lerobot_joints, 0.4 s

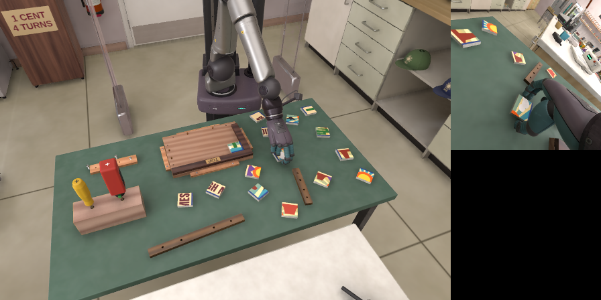R joints -31 14 -3 119 -25 11 32, 464 210 865, 0 0 -100, 95 32 0, 58, tips 15 10 124, 24 84 125, 6 84 125, -10 40 66, -22 39 60. Torso joints 556. Base. Camera 1212 -4 1675, -69 1 -73, 2 100 0
{"j1.pos": -30.8, "j2.pos": 13.9, "j3.pos": -3.3, "j4.pos": 119.3, "j5.pos": -24.9, "j6.pos": 10.9, "j7.pos": 32.4, "grip.pos": 61, "thumb_x.pos": 14.9, "thumb_y.pos": 10.3, "thumb_z.pos": 124.4, "index_x.pos": 24.1, "index_y.pos": 83.6, "index_z.pos": 124.9, "middle_x.pos": 6.2, "middle_y.pos": 83.6, "middle_z.pos": 125.3, "ring_x.pos": -10.2, "ring_y.pos": 40.4, "ring_z.pos": 65.8, "little_x.pos": -21.8, "little_y.pos": 39.0, "little_z.pos": 59.9, "t1.pos": 556.2, "forward.pos": 0.0, "left.pos": 0.0, "turn_left.pos": 0.0}

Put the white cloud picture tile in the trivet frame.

{"j1.pos": -30.8, "j2.pos": 14.0, "j3.pos": -3.3, "j4.pos": 119.3, "j5.pos": -24.9, "j6.pos": 10.9, "j7.pos": 32.3, "grip.pos": 48, "thumb_x.pos": 14.9, "thumb_y.pos": 15.3, "thumb_z.pos": 124.4, "index_x.pos": 24.1, "index_y.pos": 77.6, "index_z.pos": 124.9, "middle_x.pos": 6.2, "middle_y.pos": 78.1, "middle_z.pos": 125.3, "ring_x.pos": -10.2, "ring_y.pos": 40.4, "ring_z.pos": 65.2, "little_x.pos": -21.5, "little_y.pos": 39.0, "little_z.pos": 59.9, "t1.pos": 556.2, "forward.pos": 0.0, "left.pos": 0.0, "turn_left.pos": 0.0}
